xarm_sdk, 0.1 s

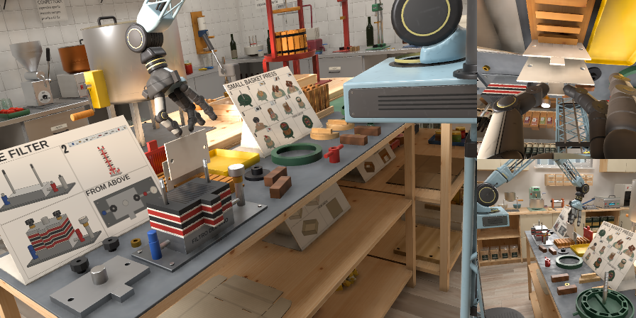R 705 105 204, -34 4 -94, -12 -99 0, 25, tips 0 -26 175, 30 104 173, 0 23 177, -30 100 174. Base. Camera -110 1036 472, 54 -79 -30, -84 -52 -13
arm.set_servo_cartesian([705.1, 104.8, 203.8, 179.7, 20.0, -6.7])
arm.set_gripper_position(142)
arm.move_thumb(0.0, -26.1, 175.1)
arm.move_index(30.3, 103.6, 172.9)
arm.move_middle(0.0, 22.7, 177.4)
arm.move_ring(-30.3, 100.0, 173.9)
base.move(0.0, 0.0, 0.0)

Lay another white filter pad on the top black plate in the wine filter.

arm.set_servo_cartesian([705.3, 107.8, 269.6, 180.1, 19.7, -7.1])
arm.set_gripper_position(61)
arm.move_thumb(0.0, -5.1, 167.4)
arm.move_index(30.3, 103.6, 173.0)
arm.move_middle(0.0, -9.4, 163.3)
arm.move_ring(-30.3, 95.0, 175.9)
